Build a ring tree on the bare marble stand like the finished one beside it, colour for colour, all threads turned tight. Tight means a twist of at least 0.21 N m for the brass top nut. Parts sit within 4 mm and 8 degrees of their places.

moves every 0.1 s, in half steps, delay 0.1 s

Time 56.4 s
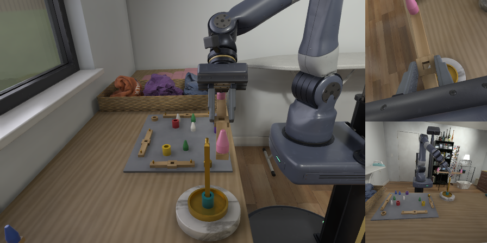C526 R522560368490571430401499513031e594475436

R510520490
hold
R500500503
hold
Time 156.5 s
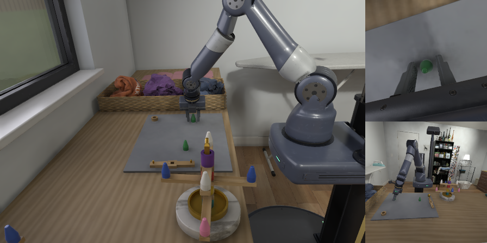C526 R506625513502594534600500494036e546501470

R502498501500500500474
hold
hold
R501500498
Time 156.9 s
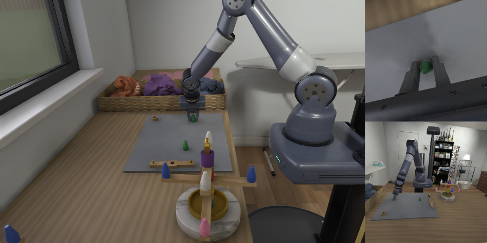C526 R506625513502594534600500494021e547501470

hold
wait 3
R501480498
R501462496
R499450482
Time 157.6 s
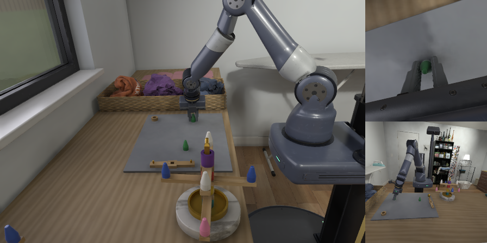C526 R506622513502594534600500494020e549498468

R497450462
R494456434
R491464411
R491474399
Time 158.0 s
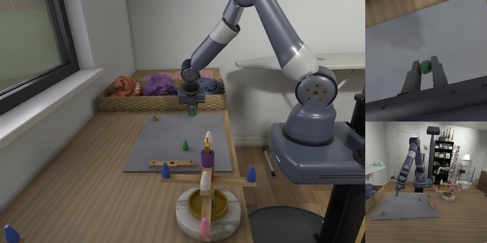C526 R504612499502594534600500494020e553492459

R491482396
R489486394
R492490394
R490492393
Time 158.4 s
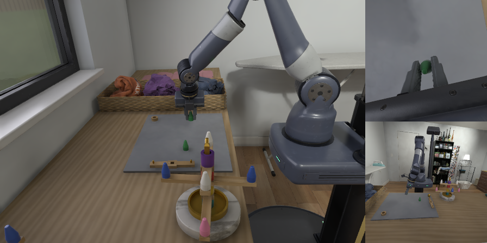C526 R502609479502594534600500494020e554489447

R489496394
R489498392
R489500394
R489504394
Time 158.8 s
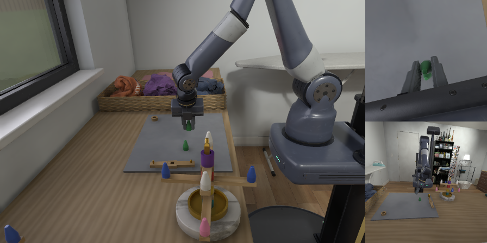C526 R500608455502594534600500494020e553489436

R491510396
R490516403
R491522414
R496528438
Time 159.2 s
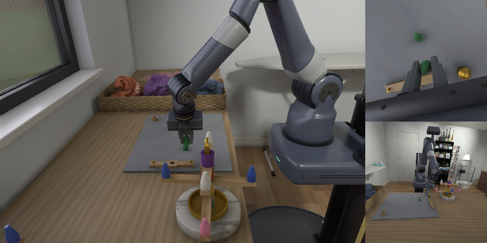C526 R497611431502594534600500494020e550493425

R499530463
R500518484
hold
hold
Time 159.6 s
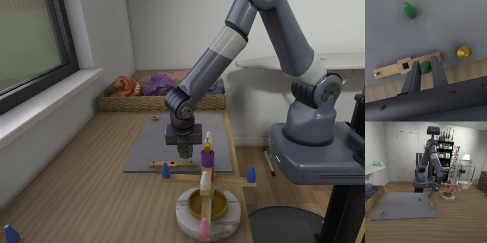C526 R497616426502594534600500494020e547495422

hold
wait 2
R502500504
hold
hold
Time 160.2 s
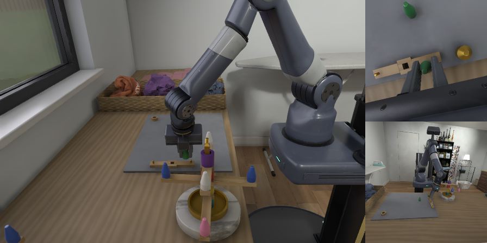C526 R497616426502594534600500494020e547495422

hold
R515504507
R528510510
R524516509
R512520504
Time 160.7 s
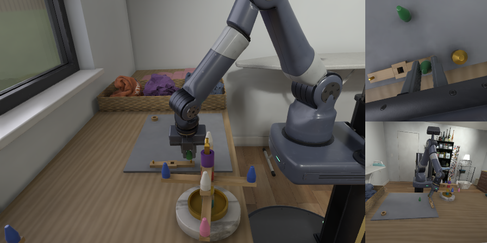C526 R501618427501594534600500494020e548495422

R506522502
R502520501
R502510501
R502502501
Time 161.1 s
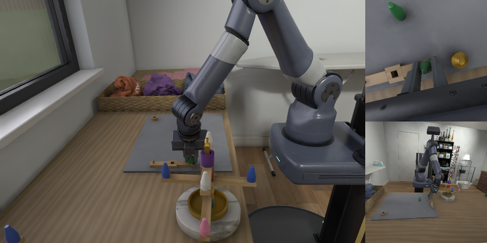C526 R501622428502594534600500494020e545497421

hold
hold
R502498501499500502516
hold
hold
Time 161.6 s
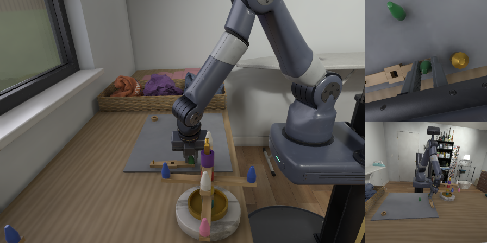C526 R501622428501594533600501494028e545497421

hold
hold
hold
R501484496
R499466492
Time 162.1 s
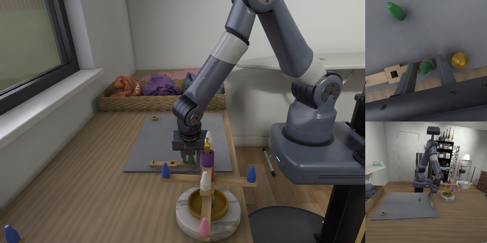C526 R501621427501594533600501494036e546496422

R499448492500502500500
R498438496500506500500
R497442510500512500500
R496454528501518498500
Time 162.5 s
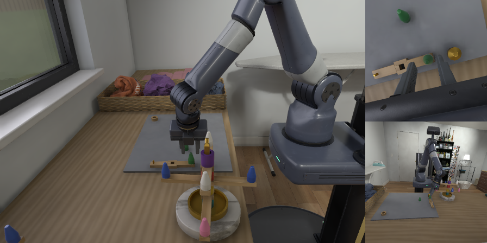C526 R500609427502594533599501490036e553491424

R494466543501524498500
R491474554500528500500
R490482561500532500500
R490490564500534500500
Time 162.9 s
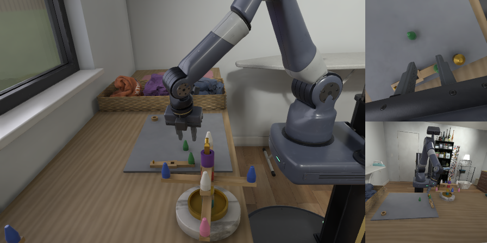C526 R499603437510594532595500470036e553490430

R490500561500532500500
R493508553501528498500
R494522543501522498500
R496534535500518500500
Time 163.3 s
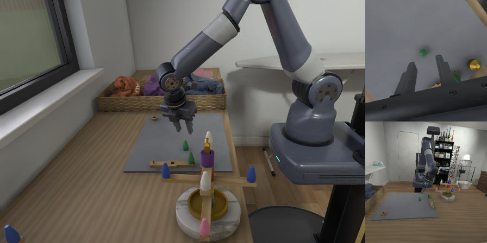C526 R496605449517594529587500450036e548493435

R500540523502512501500
R503536512
R503522505
hold
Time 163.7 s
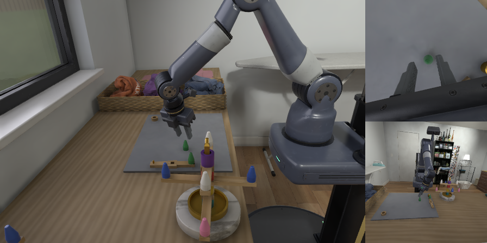C526 R496613452519594529584500445036e543496437

hold
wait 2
R502514501
R503530502
R503540505
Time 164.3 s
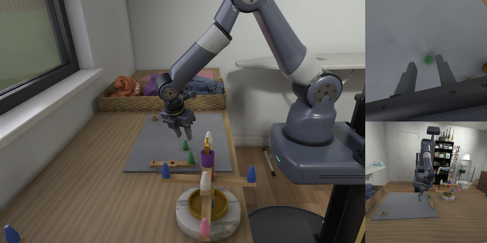C526 R496615452518594529584500446036e542498437

R503542505
R503538505
R505530504
R503518502
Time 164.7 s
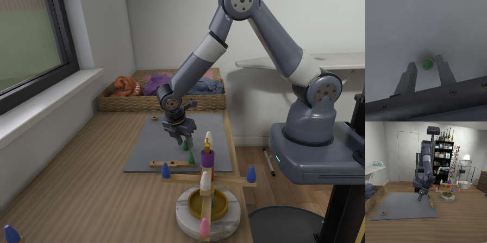C526 R497624453518594529584500446036e537502437

hold
hold
R502498501499500502474
hold
